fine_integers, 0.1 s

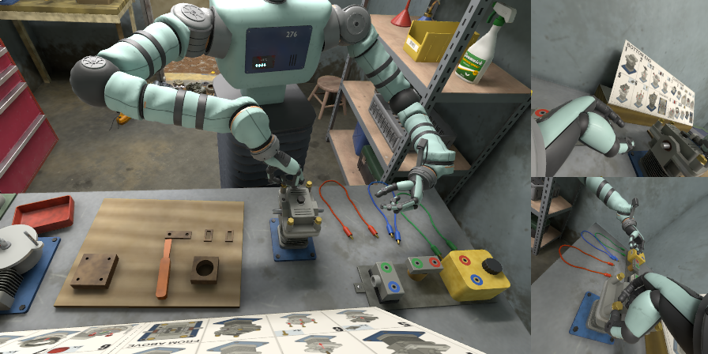R 440 -83 157, -1 -2 -100, 53 84 -2, 8, tips 14 25 90, 15 54 91, 6 36 62. L 541 135 157, -20 -95 -26, -98 21 0, 12, tips 13 -22 104, 13 -56 105, 5 -37 62. Base. Camera 871 -292 678, -65 24 -72, 29 96 6
44021,-8281,15716,-8736,-30125,302,790,1435,2468,9012,1459,5414,9146,558,3623,6211,54120,13515,15690,12224,-15071,9381,1157,1272,-2233,10417,1288,-5642,10533,549,-3659,6239,0,0,0

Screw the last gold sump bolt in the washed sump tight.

44211,-8084,15877,-2003,-31330,156,775,1438,2527,9016,1448,5264,9147,557,3633,6171,54147,13536,15673,12222,-15068,9380,1189,1286,-2244,10436,1248,-5599,10510,542,-3665,6256,3,6,0
